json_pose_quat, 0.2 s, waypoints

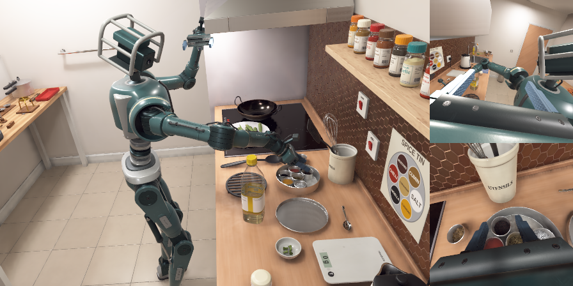R 633 -391 983, 72 -24 -66, -30 -95 2, 59. L 331 65 1447, -37 -93 -7, -93 38 -1, 110. Base. Camera -41 -1429 1805, 23 84 -49, 95 -31 -9
{"right": {"position": [0.633, -0.391, 0.983], "rotation": [0.072, 0.899, -0.137, 0.409], "gripper": 0.059}, "left": {"position": [0.331, 0.065, 1.447], "rotation": [0.563, 0.405, -0.609, 0.386], "gripper": 0.110}, "base": [0.000, 0.000, 0.000]}

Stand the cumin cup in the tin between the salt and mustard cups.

{"right": {"position": [0.615, -0.392, 0.994], "rotation": [0.102, 0.893, -0.208, 0.386], "gripper": 0.067}}
